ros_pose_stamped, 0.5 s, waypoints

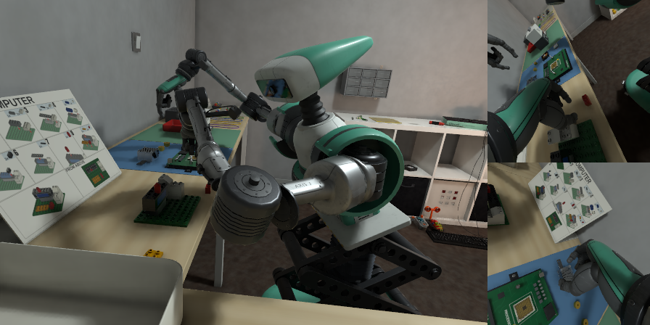R 561 -306 188, -1 0 -100, 91 42 -1, 25, tips 15 19 124, 15 74 125, 6 44 74, -10 40 66, -21 39 60. L 454 -40 94, 1 0 -100, 11 99 0, 13, tips 15 -27 125, 15 -67 125, 6 -43 74, -10 -40 66, -22 -40 59. Base. Camera 464 778 379, -15 -94 -31, -99 14 6
right_pose: {position: {x: 0.5607, y: -0.3060, z: 0.1882}, orientation: {x: -0.538, y: -0.843, z: 0.002, w: 0.004}}
right_gripper: {position: 0.0245}
right_thumb: {thumb_x: 0.0150, thumb_y: 0.0193, thumb_z: 0.1240}
right_index: {index_x: 0.0153, index_y: 0.0740, index_z: 0.1252}
right_middle: {middle_x: 0.0065, middle_y: 0.0436, middle_z: 0.0740}
right_ring: {ring_x: -0.0099, ring_y: 0.0399, ring_z: 0.0661}
right_little: {little_x: -0.0215, little_y: 0.0386, little_z: 0.0600}
left_pose: {position: {x: 0.4541, y: -0.0401, z: 0.0939}, orientation: {x: 0.057, y: 0.998, z: -0.001, w: 0.004}}
left_gripper: {position: 0.0132}
left_thumb: {thumb_x: 0.0147, thumb_y: -0.0268, thumb_z: 0.1247}
left_index: {index_x: 0.0149, index_y: -0.0668, index_z: 0.1253}
left_middle: {middle_x: 0.0065, middle_y: -0.0432, middle_z: 0.0741}
left_ring: {ring_x: -0.0098, ring_y: -0.0403, ring_z: 0.0663}
left_little: {little_x: -0.0216, little_y: -0.0397, little_z: 0.0591}
base: {forward: 0.0000, left: 0.0000, turn_left: 0.000}

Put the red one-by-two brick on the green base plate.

right_pose: {position: {x: 0.5609, y: -0.3060, z: 0.1878}, orientation: {x: -0.539, y: -0.842, z: 0.001, w: 0.005}}
right_gripper: {position: 0.0240}
right_thumb: {thumb_x: 0.0152, thumb_y: 0.0194, thumb_z: 0.1240}
right_index: {index_x: 0.0154, index_y: 0.0745, index_z: 0.1251}
right_middle: {middle_x: 0.0065, middle_y: 0.0435, middle_z: 0.0733}
right_ring: {ring_x: -0.0099, ring_y: 0.0401, ring_z: 0.0657}
right_little: {little_x: -0.0212, little_y: 0.0386, little_z: 0.0601}
left_pose: {position: {x: 0.4207, y: -0.0727, z: 0.0466}, orientation: {x: 0.084, y: 0.996, z: 0.000, w: 0.003}}
left_gripper: {position: 0.0131}
left_thumb: {thumb_x: 0.0146, thumb_y: -0.0270, thumb_z: 0.1246}
left_index: {index_x: 0.0151, index_y: -0.0667, index_z: 0.1259}
left_middle: {middle_x: 0.0064, middle_y: -0.0434, middle_z: 0.0744}
left_ring: {ring_x: -0.0098, ring_y: -0.0403, ring_z: 0.0664}
left_little: {little_x: -0.0213, little_y: -0.0396, little_z: 0.0583}
